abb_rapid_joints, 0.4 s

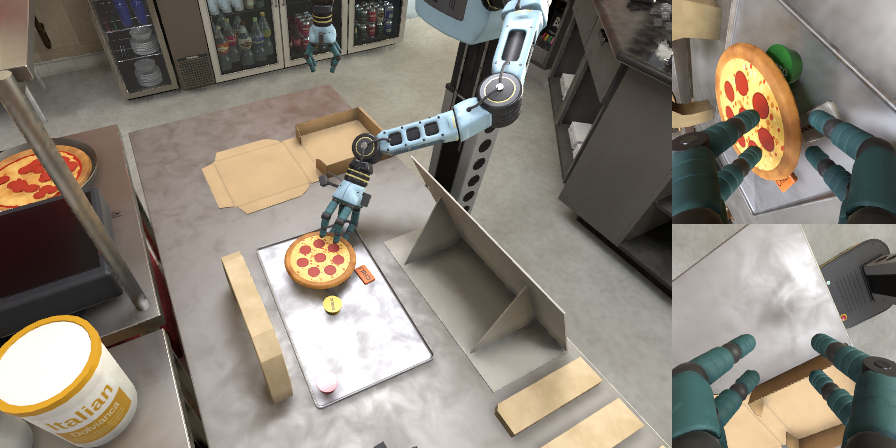R joints 80 64 -95 125 77 -81 -88, 383 -216 162, 0 0 -100, -87 50 0, 46, tips 19 -31 131, 19 31 131, -19 31 131, -19 -31 131. L joints 48 43 -73 71 16 -56 86, 631 374 50, 59 38 -71, -60 -39 -70, 40, tips 19 28 131, 19 -28 131, -19 -28 131, -19 28 131. Torso joints 839. Base. Camera 927 972 811, -30 -61 -73, -90 44 0
T_ROB_R: MoveAbsJ [79.6,63.5,-95.3,124.7,77.4,-80.5,-87.9], vmax, fine, tool0;
T_ROB_R: g_MoveTo 46.0;
T_ROB_R: Set_thumb [18.5,-31.4,130.9];
T_ROB_R: Set_index [18.6,30.7,130.8];
T_ROB_R: Set_middle [-18.6,31.0,130.9];
T_ROB_R: Set_ring [-18.6,-31.0,131.2];
T_ROB_L: MoveAbsJ [48.5,42.5,-73.1,71.2,16.2,-55.6,85.7], vmax, fine, tool0;
T_ROB_L: g_MoveTo 40.4;
T_ROB_L: Set_thumb [18.7,28.4,131.0];
T_ROB_L: Set_index [18.6,-28.2,131.2];
T_ROB_L: Set_middle [-18.6,-28.1,130.8];
T_ROB_L: Set_ring [-18.6,28.1,131.3];
Set_torso [838.9];
Set_base [0.0,0.0,0.0];

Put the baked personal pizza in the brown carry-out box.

T_ROB_R: g_MoveTo 45.9;
T_ROB_R: Set_thumb [18.5,-31.6,130.9];
T_ROB_R: Set_index [18.6,30.3,130.8];
T_ROB_R: Set_middle [-18.6,30.6,131.1];
T_ROB_R: Set_ring [-18.6,-30.4,131.3];
T_ROB_L: MoveAbsJ [49.4,40.4,-72.7,65.5,17.1,-52.4,83.5], vmax, fine, tool0;
T_ROB_L: g_MoveTo 40.1;
T_ROB_L: Set_thumb [18.7,27.6,131.5];
T_ROB_L: Set_index [18.6,-28.0,131.5];
T_ROB_L: Set_middle [-18.6,-28.1,130.7];
T_ROB_L: Set_ring [-18.6,27.9,131.6];
Set_base [-0.2,0.1,0.0];
